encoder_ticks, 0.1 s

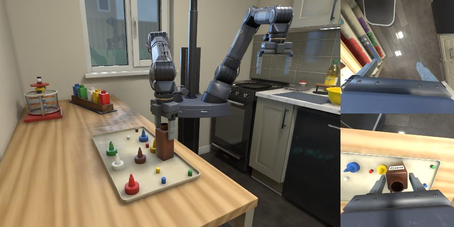R joints -14 62 -18 49 -5 72 57, 647 -157 103, 0 0 -100, 78 63 0, 66. L joints 0 10 -1 87 -20 83 1, 431 310 305, 0 0 -100, 0 100 0, 110. Torso joints 581. Base. Camera 1354 -133 395, -96 0 -29, 0 100 0
1894,2753,1846,2606,1997,2866,2698,66,2052,2161,2040,3034,1820,2997,2063,110,581,0,0,2048

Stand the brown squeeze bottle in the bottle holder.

1895,2756,1846,2614,1997,2855,2699,66,2052,2161,2040,3034,1820,2997,2063,110,581,0,0,2048
